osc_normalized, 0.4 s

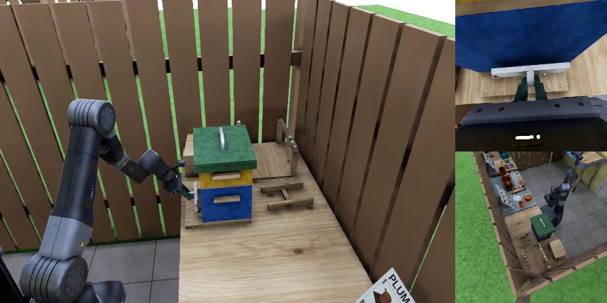R 366 496 91, 58 3 -82, 5 -100 0, 13. Base. Camera 495 -577 948, 3 85 -52, 100 -5 -3

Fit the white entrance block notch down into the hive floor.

[0.037, 0.131, -0.076, 0.000, 0.000, 0.000, 1.00, 0.000, 0.000, 0.000]
